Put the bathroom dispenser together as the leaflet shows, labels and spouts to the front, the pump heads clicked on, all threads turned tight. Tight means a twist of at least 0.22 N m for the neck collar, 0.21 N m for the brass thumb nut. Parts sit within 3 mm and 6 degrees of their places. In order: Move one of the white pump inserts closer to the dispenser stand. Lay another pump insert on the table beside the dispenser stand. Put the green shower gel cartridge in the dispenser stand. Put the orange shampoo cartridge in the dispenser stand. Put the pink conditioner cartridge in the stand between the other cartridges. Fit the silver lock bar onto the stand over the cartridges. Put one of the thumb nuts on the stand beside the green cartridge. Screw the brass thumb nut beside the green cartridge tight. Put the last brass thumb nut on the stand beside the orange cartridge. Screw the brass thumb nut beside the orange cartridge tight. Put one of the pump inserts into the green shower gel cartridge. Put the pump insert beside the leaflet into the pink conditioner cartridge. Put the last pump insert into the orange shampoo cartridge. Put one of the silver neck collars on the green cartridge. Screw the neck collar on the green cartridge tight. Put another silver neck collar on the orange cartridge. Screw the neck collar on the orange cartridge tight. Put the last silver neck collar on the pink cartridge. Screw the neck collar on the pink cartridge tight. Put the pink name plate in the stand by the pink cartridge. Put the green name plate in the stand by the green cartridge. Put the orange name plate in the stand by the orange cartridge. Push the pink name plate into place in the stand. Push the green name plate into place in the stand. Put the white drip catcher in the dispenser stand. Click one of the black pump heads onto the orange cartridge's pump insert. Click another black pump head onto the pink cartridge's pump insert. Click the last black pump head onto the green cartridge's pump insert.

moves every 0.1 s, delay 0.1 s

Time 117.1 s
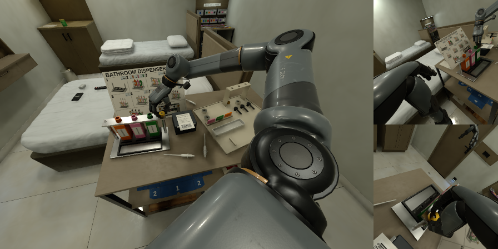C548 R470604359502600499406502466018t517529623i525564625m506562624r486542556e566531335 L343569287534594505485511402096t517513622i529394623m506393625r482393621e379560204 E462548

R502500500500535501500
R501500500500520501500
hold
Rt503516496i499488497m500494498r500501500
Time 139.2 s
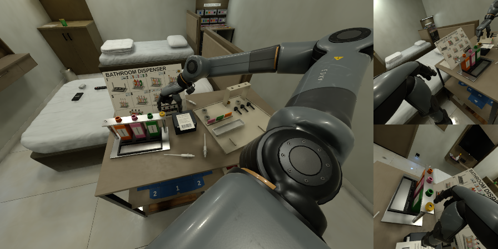C548 R484599361495600495403496526051t517501624i528593625m506543575r487540566e583529323 L342568287534594505485511402096t517513622i529394623m506393625r482393621e379560204 E462548

R558508508494520507500t500511500i499488500
R557510510494521507500t500506500i499488500e531512455
R556512512495521507500t500509500i499493500m500500499e524511458
R555513515495520507500t500499500i500499500e517505464
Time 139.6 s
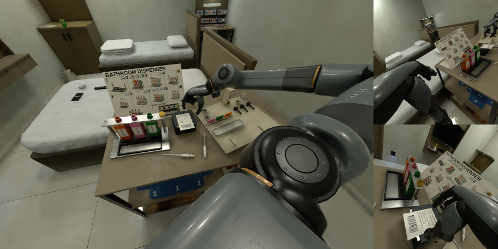C548 R508603365482598491417490555033t517512624i526579625m506543575r487540566e600534304 L342568287534594505485511402096t517513622i529394623m506393625r482393621e379560205 E462548

R555515517494520506500t500501500i500499500e511500471
R553516519495520506500t500501500e506498479
R550517520495520506500e503497486
R549517523495521506500t501510499i499488498m500500499r500500499e501496493
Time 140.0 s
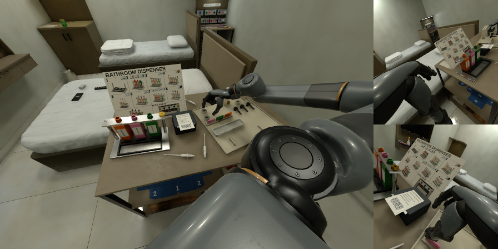C548 R532609372469594491439487578030t517514624i526577625m506543574r487540566e605535290 L342569287534594505485511402096t517513622i529394623m506393625r482393621e379561204 E462548

R549517525495521507500t500502500i500499500m500500501r500500501e500496498
R549518527495521507500e498496505
R547518529495521507500e497499511
R545518532495521507500e495500517
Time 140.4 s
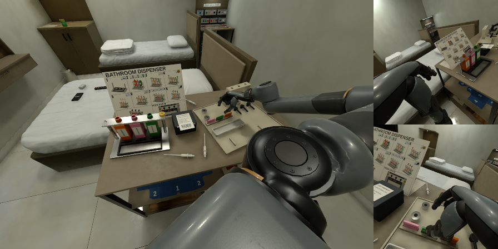C548 R553617384457590495468490594025t517517624i526575625m506543575r487540567e605534290 L342568287534594505485511402096t517513622i529394623m506393625r482393621e379561205 E462548

R544517534495521507500i500501500e492499523
R543517535495522506500e490499526
R540516535495521506500e486499532
R533516533496519506500e483501535
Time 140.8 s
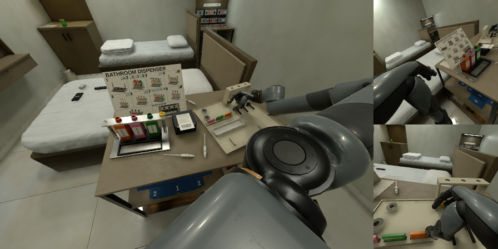C548 R573624399447585503501497600027t517516624i526576625m506543575r487540567e602534299 L342569287534594505485511402096t517513622i529394623m506393625r482393621e379561204 E462548

R523516531497516505500
R506515525498509502500
R492513518
R490508510
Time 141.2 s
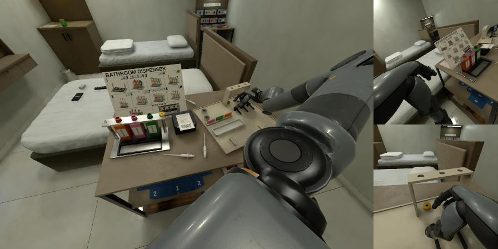C548 R581631411443582510519502598027t517516624i526576625m506543575r487540567e594535313 L342569286534594505485511402096t517513622i529394623m506393625r482393621e379561204 E462548

hold
hold
hold
R499500500
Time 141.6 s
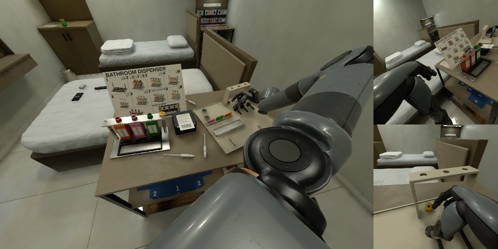C548 R579633413444582510520501598027t517516624i526576625m506543575r487540567e591536317 L342569287534594505485511402096t517513622i529394623m506393625r482393621e379561205 E462548

hold
L500500500
hold
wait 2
R496504504e498504504
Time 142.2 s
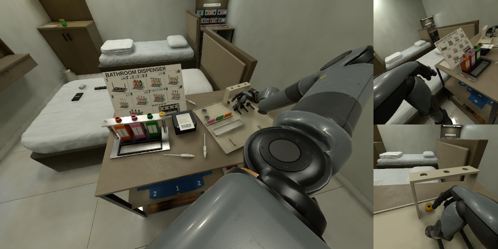C548 R579633413444582510520501598027t517516624i526576625m506543575r487540567e591536317 L343568287534594505485511402096t517513622i529394623m506393625r482393621e379561204 E462548

R492508507e495506508
R491510507e494507510
R493507507e495506508
R494505505e496505506
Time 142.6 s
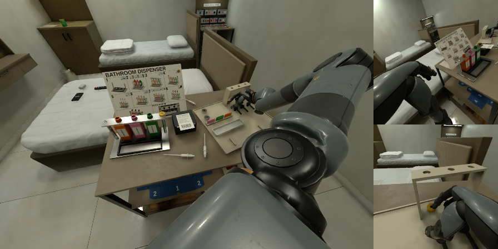C548 R576636415444582510519502598027t517516624i526576625m506543575r487540567e590538320 L343568287534594505485511402096t517513622i529394623m506393625r482393621e379560204 E462548

R496505502500500501500e497504504
R496505497e501502500
R499504492i500502500e505498494
R499504489
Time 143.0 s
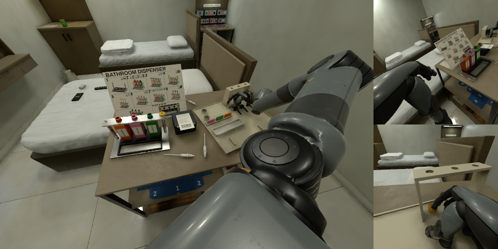C548 R574636416443581511520501598027t517516624i526577625m506543575r487540567e589539321 L342568287534594505485511402096t517513622i529394623m506393625r482393621e379561205 E462548

R500504487i500498500
R500504486i500495500
R499503488i500496500
R501497493i500499500
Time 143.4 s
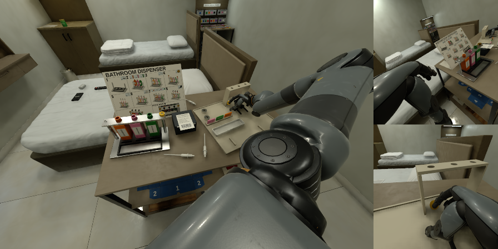C548 R574637411443582510519501598027t517516624i526578625m506543575r487540567e591537318 L343568287534594505485511402096t517513622i529394623m506393625r482393621e379560205 E462548

R502493496
R505492495
R508493493
R506496495
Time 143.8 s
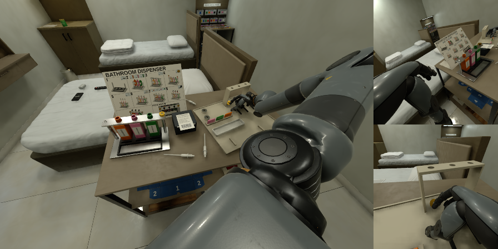C548 R575635408443582510519502598027t517516624i526576625m506543575r487540567e593535315 L343568287534594505485511402096t517513622i529394623m506393625r482393621e379560205 E462548

R502499498500500500500
hold
hold
R497501504
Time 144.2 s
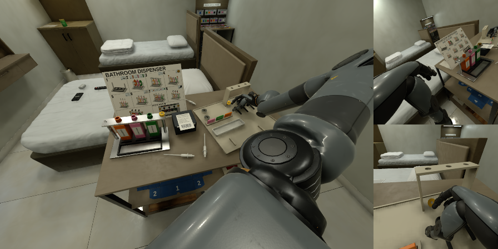C548 R577634407443582510519501598027t517516624i526576625m506543575r487540567e594534313 L342568287534594505485511402096t517513622i529394623m506393625r482393621e379560204 E462548

R495502508
R495502510
R496502511
R496502509
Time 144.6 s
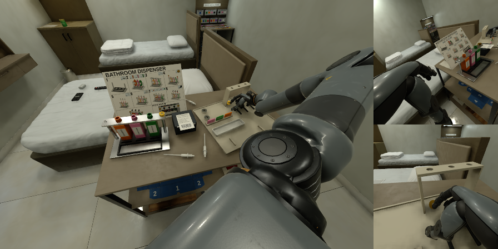C548 R575635410443582510519502598027t517516624i526576625m506543575r487540567e593536316 L342568287534594505485511402096t517513622i529394623m506393625r482393621e379560204 E462548

R497501508
R498501507
R499501506
R500500505
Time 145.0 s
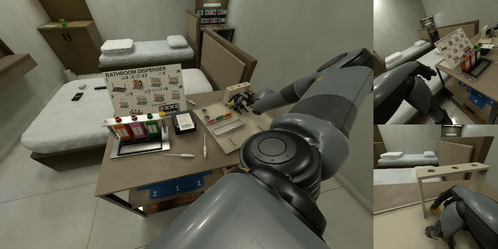C548 R574635413443582510519502598027t517516624i526576625m506543575r487540567e591538318 L342568287534594505485511402096t517513622i529394623m506393625r482393621e379560204 E462548

R500500506
R500500506
R500500505
hold
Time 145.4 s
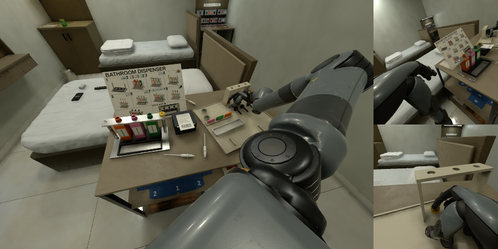C548 R574636416443582510519502598027t517516624i526576625m506543575r487540567e590539320 L342568287534594505485511402096t517513622i529394623m506393625r482393621e379560204 E462548

hold
R500500500
hold
R500500501
R500501504502499498500
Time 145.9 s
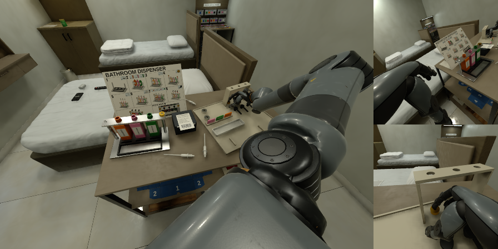C548 R574636417443582510520501598027t517516624i526576625m506543575r487540567e589539321 L342568287534594505485511402096t517513622i529394623m506393625r482393621e379560204 E462548

R501502507503498496500
R501502509503497496500
R500502510502497496500
R499502509500497496500
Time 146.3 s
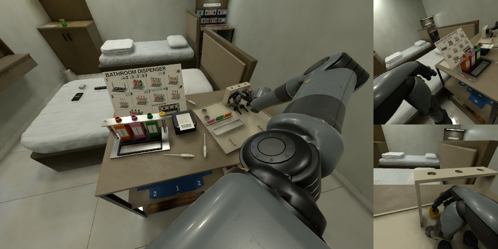C548 R574637420447584511516497599027t517516624i526576625m506543575r487540567e588541322 L343568287534594505485511402096t517513622i529394623m506393625r482393621e379560204 E462548

R500502508498498496500
R499503505496499495500
R500504503496499495500
R500503499497500497500
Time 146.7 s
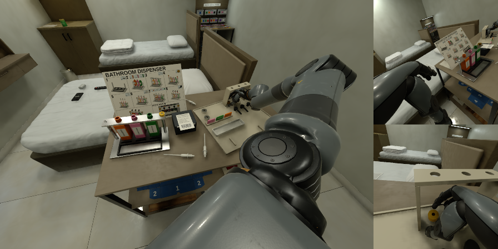C548 R574638423453588506513500599027t517516624i526576625m506543575r487540567e586543325 L342568287534594505485511402096t517513622i529394623m506393625r482393621e379560204 E462548

R500502496
R501502495
R501502494t499498499
R501502494
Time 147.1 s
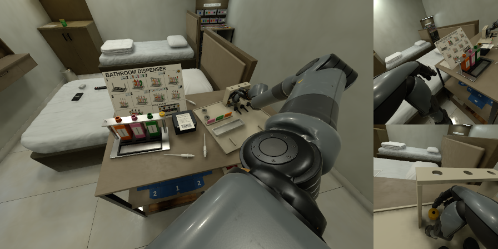C548 R574638422454589505513501599025t518518624i526577625m506543575r487540567e586542325 L343568287534594505485511402096t517513622i529394623m506393625r482393621e379560204 E462548

R501502494t498496500
hold
hold
Rt497497500
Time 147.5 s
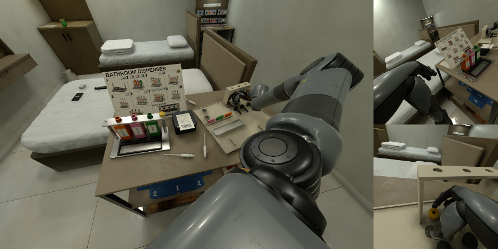C548 R574638420454589505513501599027t518517623i526577625m506543575r487540567e587541324 L343568287534594505485511402096t517513622i529394623m506393625r482393621e379560205 E462548

hold
Rt497496500
hold
R501502500t499503500i500496500
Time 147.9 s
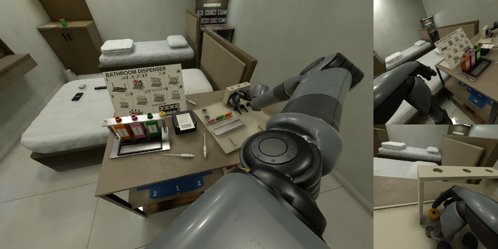C548 R574638420454589505513501599027t517516623i526577625m506543575r487540567e587541324 L343568287534594505485511402096t517513622i529394623m506393625r482393621e379560205 E462548

R502502503t500504500i500495500
R502503504
Rt499505500i499495500
Ri500495500
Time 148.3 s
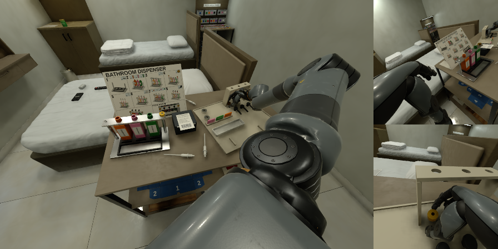C548 R575638421454589505513502599024t518517623i526572625m506543575r487540567e586542325 L343568287534594505485511402096t517513622i529394623m506393625r482393621e379561205 E462548

Ri500495500
Rt499505500i500495500
R501503502t499505500i500495500
Rt499506500i500495500
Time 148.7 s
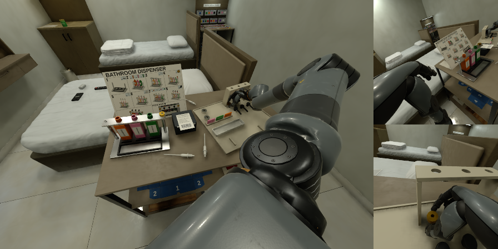C548 R575638421454589504513502599020t518519624i525567625m506543575r487540567e586542325 L343568287534594505485511402096t517513622i529394623m506393625r482393621e379561205 E462548

Rt499506500i500495500
Rt498507500i499494500
Rt498507500i499494500
Rt498507499i500499499
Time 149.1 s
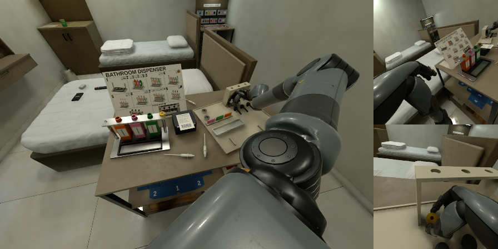C548 R575638421454589505513502599015t519521624i525561625m506543575r487540567e586542325 L343568287534594505485511402096t517513622i529394623m506393625r482393621e379561205 E462548

Rt499511498i499492497m500500499r500500499
Rt500521494i498483492m500500497r500500497
Rt501529491i498474488
Rm500500497r500500497
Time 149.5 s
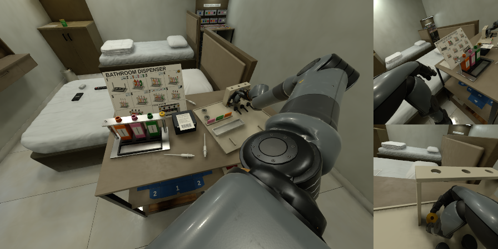C548 R575638421454589505513502599012t518523624i525560624m506543574r487540565e586542325 L343568287534594505485511402096t517513622i529394623m506393625r482393621e379561205 E462548

Rt502528491m500500497r500500497
R502503501m500500497r500500497
R506500495m500500497r500500497
R512495488
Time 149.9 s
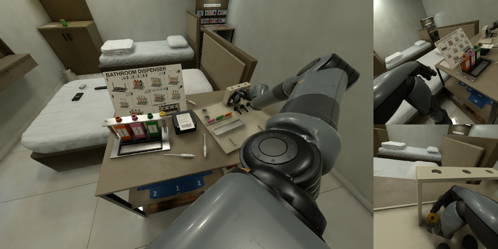C548 R575638421454589505513502599010t516525624i525559625m506544570r487540562e586542325 L343568287534594505485511402096t517513622i529394623m506393625r482393621e379560205 E462548

R515490483t505526492m500500497r500500497
R515486482t507521494i498479491m500500497
R515487480t508520494i498479491m500500497r500501497
R514487480m500500497
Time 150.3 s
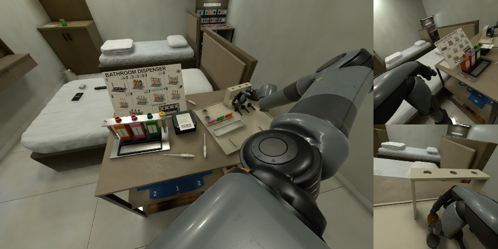C548 R581634413454589505513501599010t514526623i525560625m506544567r487540559e591537318 L343568287534594505485511402096t517513622i529394623m506393625r482393621e379560204 E462548

R507487481500499500500t507518495i499481492
R495486481t505511498i499486495m500501498r500501499
R476484482500498500500t505513497
R458484483499497500500t504516496i498483493m500501499r500502499
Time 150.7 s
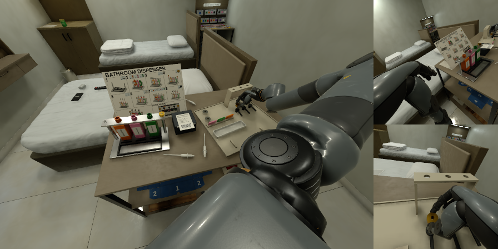C548 R581628405455589505513501599012t517524624i525560625m506544564r487541557e596532309 L342568286534594505485511402096t517513622i529394623m506393625r482393621e379560204 E462548

R448485483499497500500t504520495i499481492
R444485483499496500500t503522494i498478491
R444484483499496500500t504525492i498476489 L500500499
R446485482499497500500t505527492i498474488 L500500500
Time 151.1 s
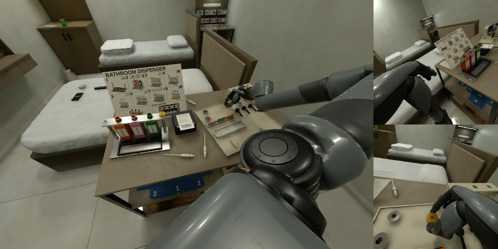C548 R558621397455589502507502600011t517524624i525560625m506545563r486543556e599528302 L343568286534594505485511402096t517513622i529394623m506393625r482393621e379560204 E462548

R445485482500497500500e502501496
R445484482500497500500e501502499
R445483482499496501500e499501503
R445484483499496501500
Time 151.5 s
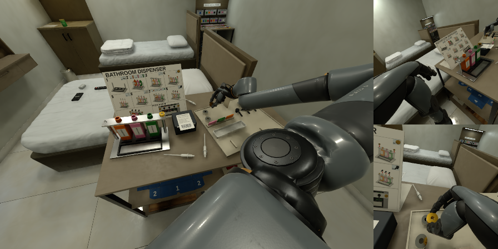C548 R534614389455589499503502600011t517524624i525559625m506545563r486543556e599527300 L342569287534594505485511402096t517513622i529394623m506393625r482393621e379560204 E462548

R445483483499496500500
R446482483499497500500
R445482482499497500500
R445481483499497500500
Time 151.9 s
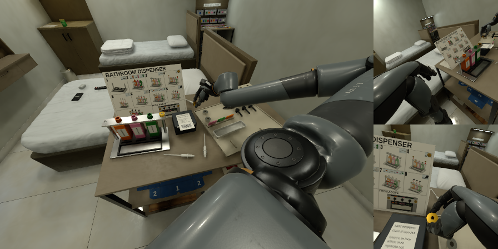C548 R510606382455589496498504600011t517524624i525559625m506545563r486543556e598528304 L342569287534594505485511402096t517513622i529394623m506393625r482393621e379561204 E462548

R446481483499497500500
R446482483500496500500
R445484483500497500500
R444485483500497500500
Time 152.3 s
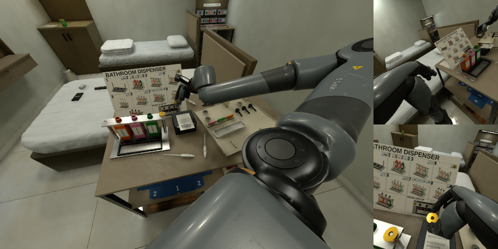C548 R486598374456589493493504600011t517524624i525559625m506545563r486543556e591530315 L342569287534594505485511402096t517513622i529394623m506393625r482393621e379561204 E462548

R444489482499497500500
R444492482499497500500e461504532
R443496482500497500500t507527491
R443498482500497500500
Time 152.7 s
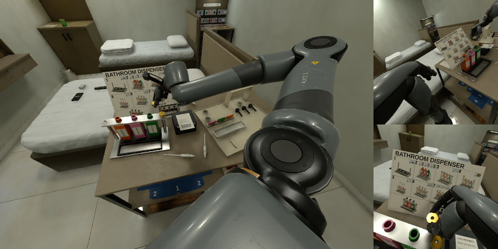C548 R461594366457590490488505599011t517524624i525559625m506545563r486543556e577534330 L342569287534594505485511402096t517513622i529394623m506393625r482393621e379560204 E462548

R443502482499497500500
R443504482500497500500
R444506482500497501500e446507514
R444506482499496501500
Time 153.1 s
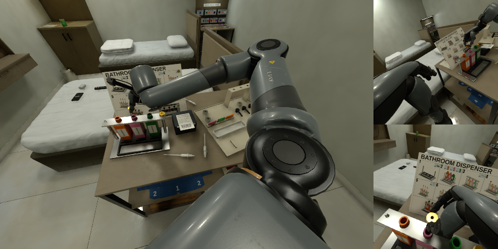C548 R435595358458590488484506599011t519524624i525560625m506545563r486543556e554538341 L342568287534594505485511402096t517513622i529394623m506393625r482393621e379560204 E462548

R445506482499496500500
R448506483500497500500
R460510488
R475513492500499501500
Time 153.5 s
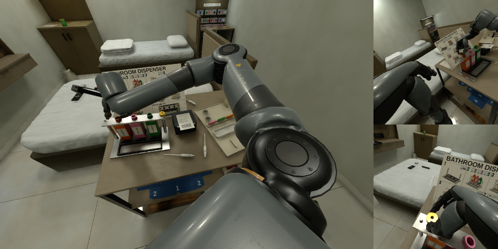C548 R412598350459590485479507598011t519524624i525560625m506545563r486543556e530541343 L342568287534594505485511402096t517513622i529394623m506393625r482393621e379560205 E462548

R489509497
R498503500t504525492i498475488
Rt504518496i499482493
R501500500t504512497i499487495
